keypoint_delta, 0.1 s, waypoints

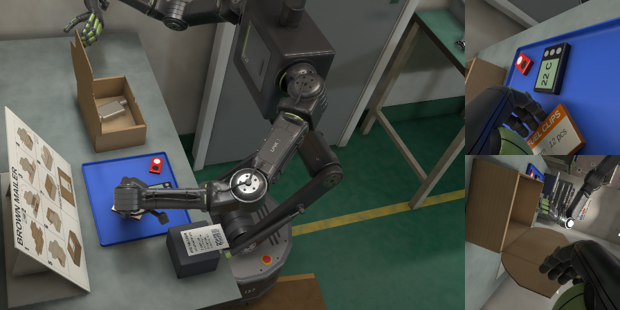R -288 1128 1441, -59 42 -69, 76 0 -65, 69, tips 15 5 124, 21 89 126, 4 88 125, -12 89 122, -28 91 109. L -50 1293 927, -25 96 10, -33 1 -95, 51, tips 16 -15 124, 21 -84 125, 3 -79 126, -13 -77 122, -28 -78 109. Base. Camera 2112, 14 73 66, 98 -19 0

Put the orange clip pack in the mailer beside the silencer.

R500499499503501499496501505t500500500i500500500m500500500r500500500l500499500 L500491503506498511493500479t500489498i500504500m501512498r500501500l500500500 B500500500
